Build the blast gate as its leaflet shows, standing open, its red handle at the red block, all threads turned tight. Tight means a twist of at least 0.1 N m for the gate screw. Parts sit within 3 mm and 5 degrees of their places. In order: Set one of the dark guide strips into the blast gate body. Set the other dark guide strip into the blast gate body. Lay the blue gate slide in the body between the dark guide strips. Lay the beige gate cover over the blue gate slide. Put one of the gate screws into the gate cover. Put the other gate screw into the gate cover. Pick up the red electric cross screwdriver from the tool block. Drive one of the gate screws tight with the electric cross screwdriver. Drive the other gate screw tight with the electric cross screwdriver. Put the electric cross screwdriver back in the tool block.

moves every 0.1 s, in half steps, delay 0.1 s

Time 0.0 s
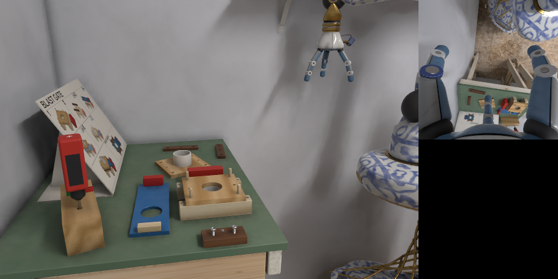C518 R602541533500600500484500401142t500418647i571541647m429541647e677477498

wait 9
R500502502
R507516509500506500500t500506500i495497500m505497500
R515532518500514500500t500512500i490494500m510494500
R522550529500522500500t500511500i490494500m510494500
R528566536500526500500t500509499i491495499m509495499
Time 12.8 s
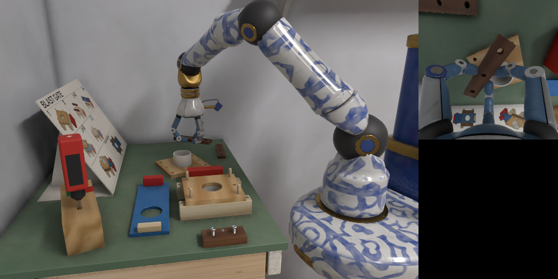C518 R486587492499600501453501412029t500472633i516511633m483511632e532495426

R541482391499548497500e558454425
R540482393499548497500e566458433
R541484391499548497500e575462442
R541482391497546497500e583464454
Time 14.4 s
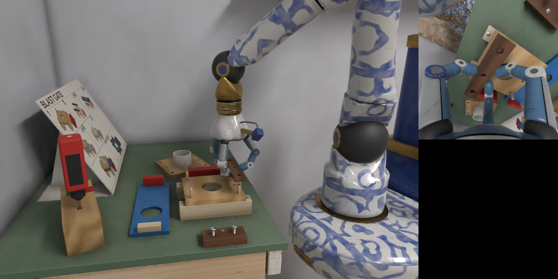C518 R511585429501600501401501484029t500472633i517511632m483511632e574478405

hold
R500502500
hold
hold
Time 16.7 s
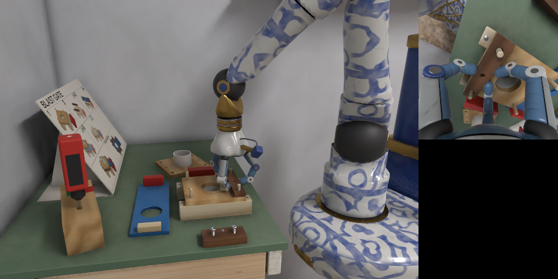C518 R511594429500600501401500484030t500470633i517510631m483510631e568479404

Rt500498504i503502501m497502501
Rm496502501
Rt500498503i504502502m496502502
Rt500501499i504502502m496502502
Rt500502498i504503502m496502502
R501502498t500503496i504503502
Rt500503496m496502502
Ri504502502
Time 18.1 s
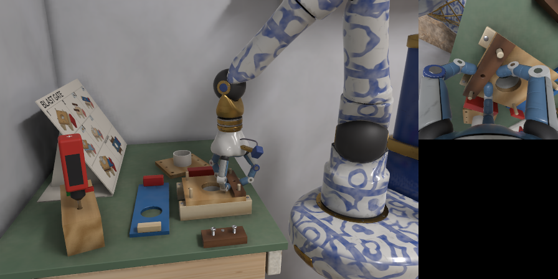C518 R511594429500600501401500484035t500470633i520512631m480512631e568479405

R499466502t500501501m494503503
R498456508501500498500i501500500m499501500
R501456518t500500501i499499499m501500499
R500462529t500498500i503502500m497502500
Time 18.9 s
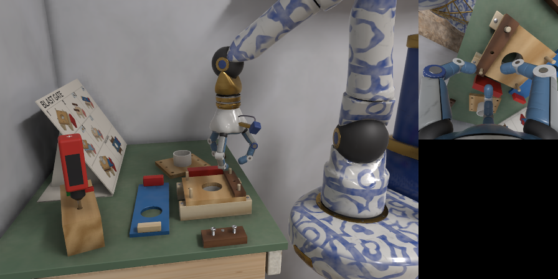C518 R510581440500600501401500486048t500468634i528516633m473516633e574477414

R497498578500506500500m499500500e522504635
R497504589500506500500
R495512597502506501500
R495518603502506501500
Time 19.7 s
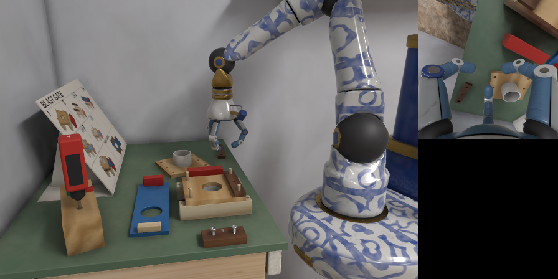C518 R508585480500600499400500494049t500467634i528516633m472516634e577487460

R496520610e491542564
R496520610e489544559
R497520608502500501500e487548558
R496520599
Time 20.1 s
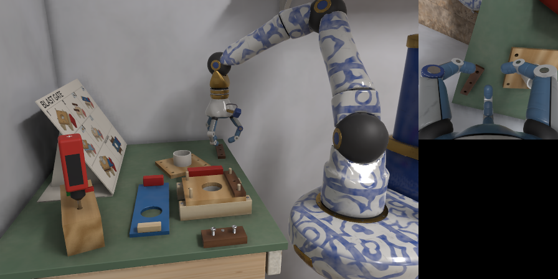C518 R507589504500600499400500494049t500467634i528516633m472516634e575497474

R496520586
R496520562e494540537
R497520540e501534531
R498516519e502520519
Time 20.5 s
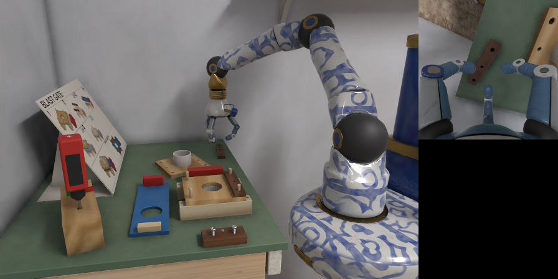C518 R507593520500600499400500494049t500467634i528516633m472516634e574507483

R499512506
R500508500
hold
R498502499
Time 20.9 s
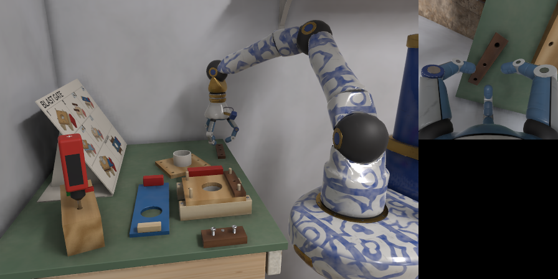C518 R507595521500600500400500494049t500467634i528516633m472516634e574508484

hold
hold
hold
R500516500500502500500
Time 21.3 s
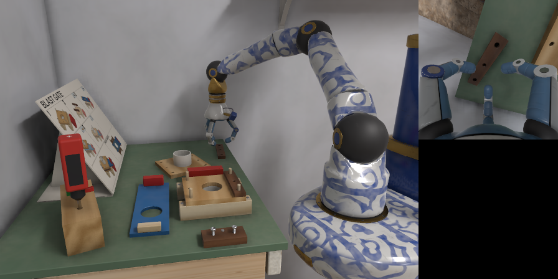C518 R506596521500600500400500494049t500467634i528516633m472516634e574508484

R500532500
R500538500500502500500
R500534500
R502526501
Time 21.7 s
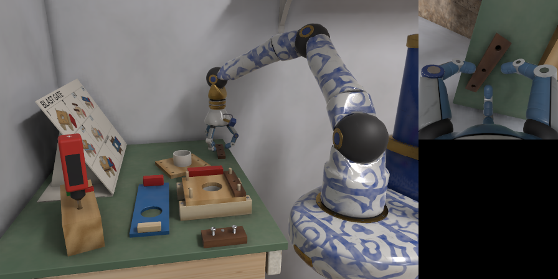C518 R506603522500600500400500495049t500467634i528516633m472516634e573511486

R499518502
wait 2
R501502498
Rm499501501
Rt500502499i498498499m503499500
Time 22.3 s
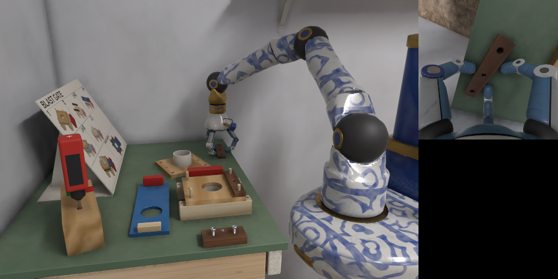C518 R506605522500600500400500495049t500467633i528516633m472516633e573511487

Rt500505499i496497499m505497499
hold
Ri495498500m505497500
Rt500501500i496498500m504498500
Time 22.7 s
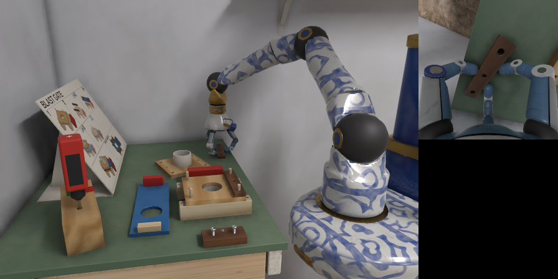C518 R507605522500600500400500495040t500472633i524514632m476514632e573512487

Rt500502500i496498500m504498500
Rt500501500i496497500m504498500
Ri496497500m499500500
Ri496497500
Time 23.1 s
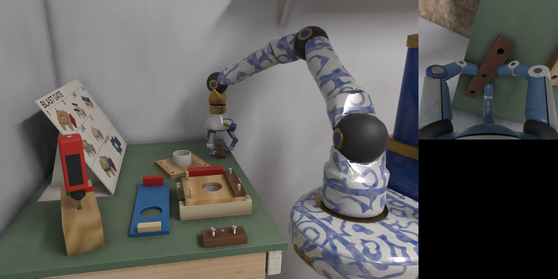C518 R506605522500600500400500495034t500472633i520512633m479513633e573512487

Rt500502499i498499499m502498499
Rt500505498i497498497m506496497
hold
Rt500505498i497497498m504497498
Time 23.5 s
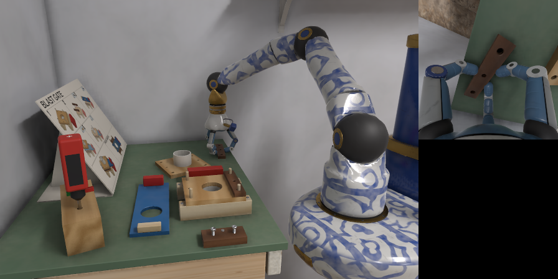C518 R507605522500600500400500495031t500473633i518512632m482512631e573512487

Rm502497499
Ri498496499
hold
hold
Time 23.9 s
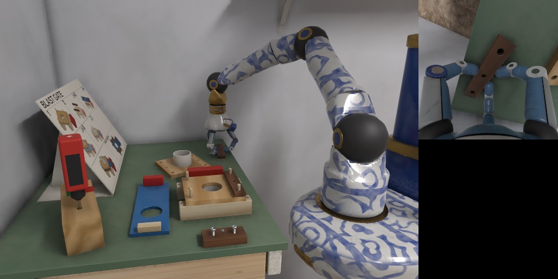C518 R507605522500600500400500495031t500473633i518512632m482512632e573512487

R500490500
R498478499
R497466492i499495498m501496499
R497460483
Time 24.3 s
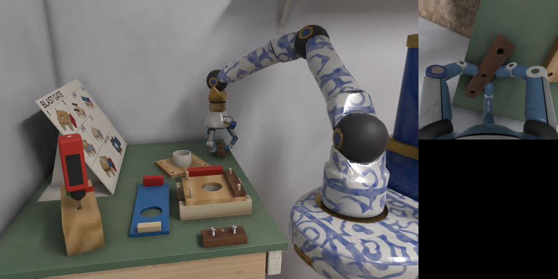C518 R506601521500600500400500495031t500473633i518512632m482512632e573510486

R494458471500498500500
R489462456
R485468442498498499500
R481472430498496499500i500495499m500496500
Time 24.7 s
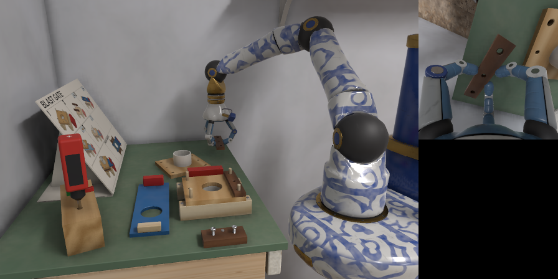C518 R504593512500600500400500494031t500472633i518511632m482512632e574504481

R478476418
R478478409499496497500e486464458
R477480401499496497500
R474480398498496499500
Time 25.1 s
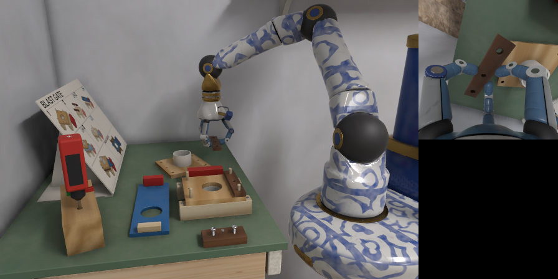C518 R500589493501600500400501491031t500472633i518511632m482512632e572496472

R473480400498496499500
R474480398498496499500
R472482397498496499500
R472482397498496499500
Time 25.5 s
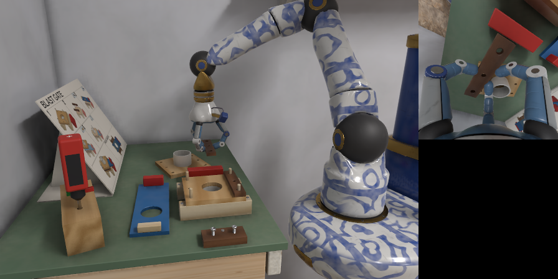C518 R495585471501600500401501489031t500472633i518511632m482512632e569491464

R472480397498496499500
R474480398498496499500e475484462
R476482399498496499500
R473482400498496499500
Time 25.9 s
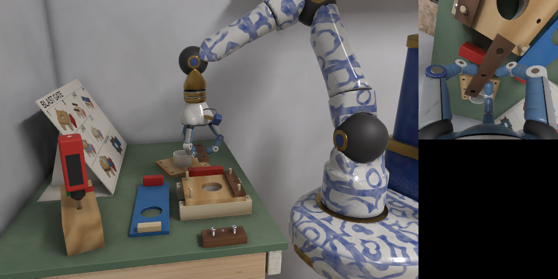C518 R489581449502600500401502486031t500472633i518511632m482512632e563488456

R475486405498496499500
R476492412
R480502427
R485510442
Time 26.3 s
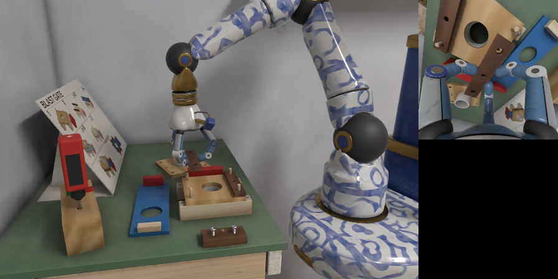C518 R485580431502600499401502484031t500472633i518511632m482512632e557488452

R491520463
R495524478
R498520490
R499512497
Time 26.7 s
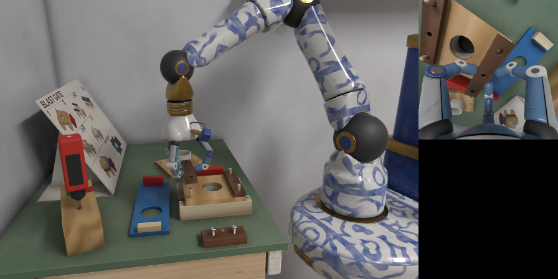C518 R483584425502600499401502484031t500472633i518511632m482512632e552490451

R500506500
hold
hold
R500500500
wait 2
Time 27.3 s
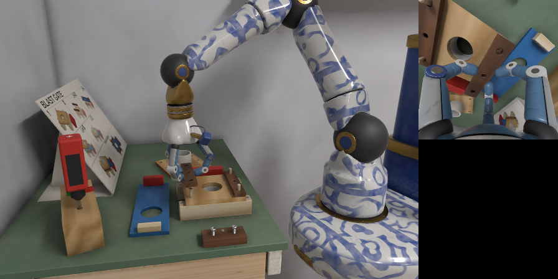C518 R483585425502600499401502484031t500472633i518511632m482512632e552490452

hold
R500502500505502504500
R500506500508504506500
R503506499
R501508498
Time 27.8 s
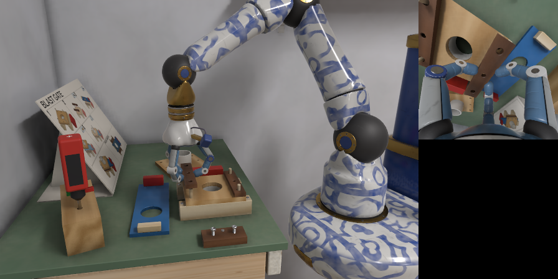C518 R483586425499600502401500486031t500472633i518511632m482512632e553489450

R500510500
R500514500
R502518501
R500522500
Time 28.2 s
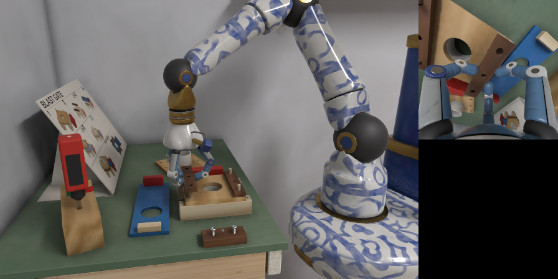C518 R483588425499600502401500486031t500472633i518511632m482512632e551490451

R500522500
R501520498
R501512498
hold
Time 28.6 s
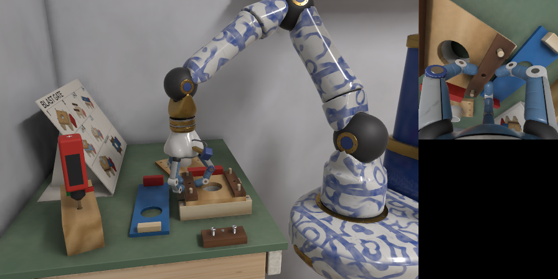C518 R484593425499600502401500486031t500472633i518511632m482511633e549491451

hold
Rt500504498i499497499m500497499
Rt500501500i500499500m500499500
Rt500499500i501500500m499500500
Rt500499500i501501500m499501500
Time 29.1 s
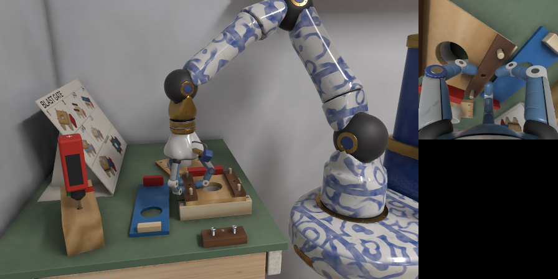C518 R483593425499600502401500486031t500472633i518511632m482512633e549491451

Rt500498500i502501500m498501500
Rt500497500i503501500m497501500
Rt500495501i507504500m493503500
Rt500495501i507503500m493503500
hold
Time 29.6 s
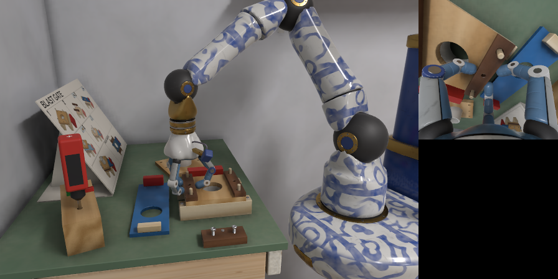C518 R484593425499600502401500486041t500468633i523514632m477514633e549491451

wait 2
Rt500499501
hold
Rt500500501
R500502500
R500498500t500500501
R499484502
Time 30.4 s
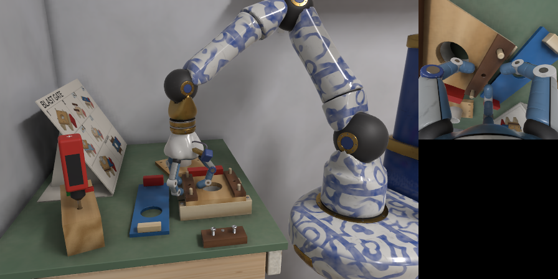C518 R484593425500600502401500486047t500466634i527515632m474516633e549491451

R499466502t500500501
R500458500t500502499e520484485
R500462500t500503498
R500478500
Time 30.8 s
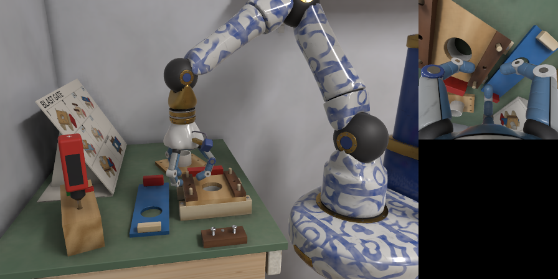C518 R484585425499600502401499486047t500467634i527515632m473516633e553488449

hold
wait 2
Rt500498502i502501502m498501502
Rt500488510i511507510m489506510
Rt500473515i527516516m473515515
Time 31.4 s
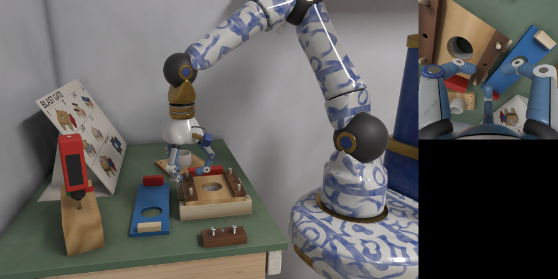C518 R484584425499600502401500486048t500468634i528516633m473516634e554488449

Rt500457512i536521513m464521512
Rt500466505i533519504m467519504
Rt500477499i520511499m479512499
Rt500490498i509505498
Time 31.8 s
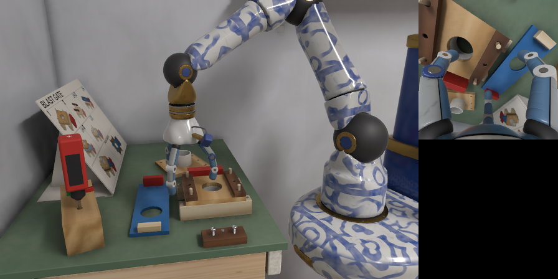C518 R484584425499600502401500486134t500425648i565538648m435538648e553488449

hold
hold
R488494512t500510500i495497500m505497500
R475488526500496500500t500514500i491494500m510494500
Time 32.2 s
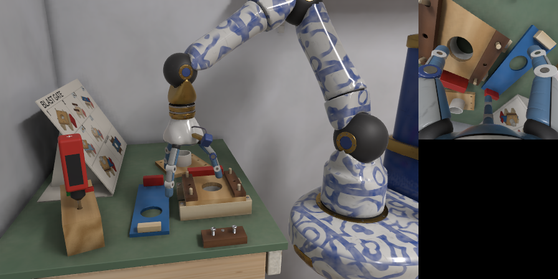C518 R483584425499600502401500486142t500419647i570541647m429541647e553488449

R466486535500480500500i490494500m510494500
R465486537500462500500t500507499i491495499m509494499
R465486537500446500500t500505500i491495500m510494500
R465488537499436502500t500505500i490495500m510494500
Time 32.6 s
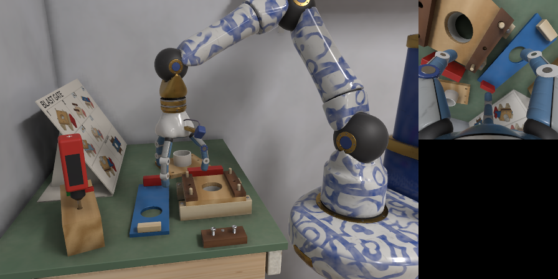C518 R476581432499600502406500467118t500433646i558533647m442534647e550493456

R464488536499432502500t500505500i490494500m511494500
R465488537500432500500t500506500i490494500m510494500
R466492535500434500500t500507500i490494500m510494500e479532528
R467496533500436500500t500508500i496498500m504498500
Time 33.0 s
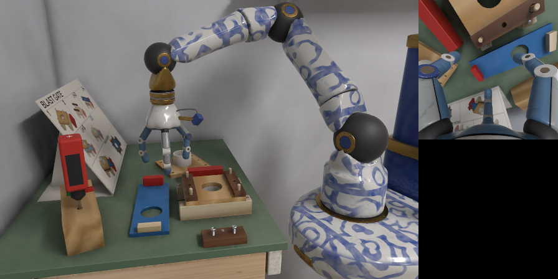C518 R469579440499600501433500426095t500440647i547527647m454526647e545501464

R468500532500438500500t500508500i496498500m504498500
R471506531500442500500t500508500i497498500
R474512528500446500500t500499500i496497500m505498500
R478518523500450500500t500510499i482490497m518490497
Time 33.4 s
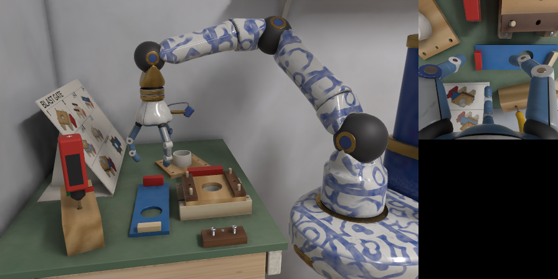C518 R462579446500600500471500404081t500450647i542524647m458524647e540509469

R484524517500454500500t500504500i499500500m501500500
R489528510502456501500t500512499i491495498m509495498
R493530506502464501500t500499500i508505501m491505501
R497528503500476500500
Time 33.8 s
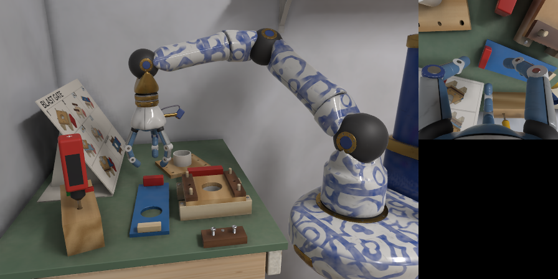C518 R459585450500600500505500400063t500457646i533519646m467519646e537515472

R499520502
R500512500
R500506500501500503500
Ri501500500
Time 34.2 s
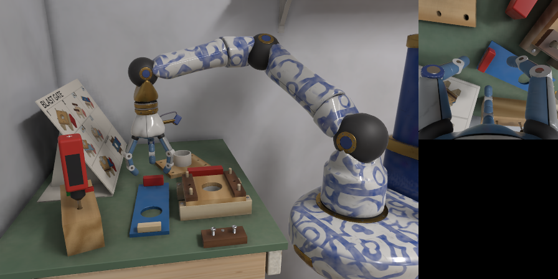C518 R459589450500600500512500401076t500454646i540523647m460523647e537516473

R502500501500500500500
hold
hold
hold
R502516501t500505500i495497500m505497500
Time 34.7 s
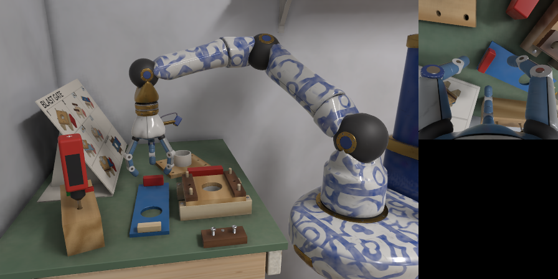C518 R459589450500600500512500401077t500454646i540523647m460524647e537516473

R504534502t500511500i490494500m510494500
R504542502t500512500i490494500m510494500
R503536499t500512500i489494500m510494500
R501528498t500503500i495497499m504497499
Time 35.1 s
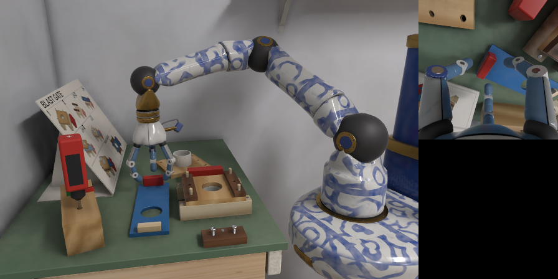C518 R460596450500600500512500401057t500464646i532518647m468519647e536519474

R500518500t500512496i484491494m516491494
R500508500t500503500i497498500m503498500
R500502500t500506499i493496498m507496498
Rt500513496i484491493m515491494
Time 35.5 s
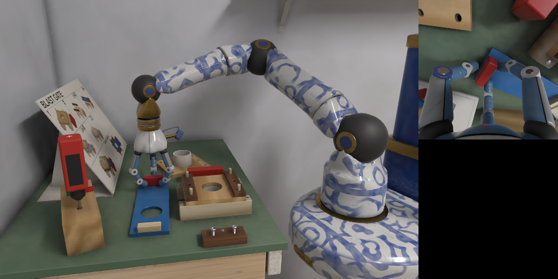C518 R460599450500600500512500401036t500473645i521512645m478513644e536520475

Rt500500501i499500500m501499500
Ri506503503m496502503
Rt500494503m496501505
Ri506503503m505497503
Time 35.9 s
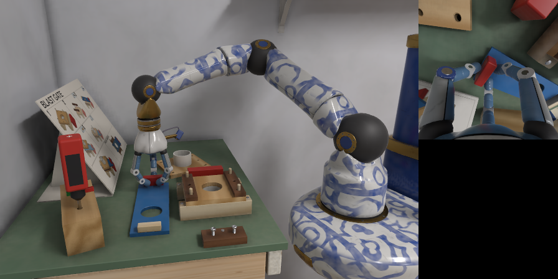C518 R460599450500600500512500401032t500474646i520512645m480511645e536520475

Rt500504499i495497499m504498499
Rt500517494i479488491m517490490
Rt500505500i497498500m503498500
Rt500497501i500500502
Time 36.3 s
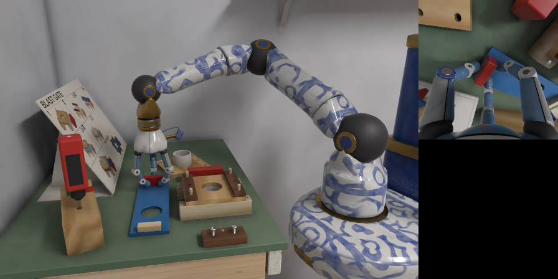C518 R460599450500600500512500401018t500479645i513508643m488508643e536520475

Ri508503503m498499503
Rt500507497i494496497m505495496
Rt500520492i479488487m519487486
Rt500528485i468482476m529482475
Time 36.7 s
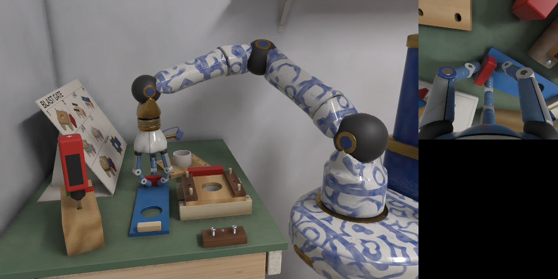C518 R460599450500600500512500401019t500477646i514509644m489508645e536520475

Rt500527485i475484481m525482478
Rt500527485i480484483m522483480
Ri480484483
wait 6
R500488500
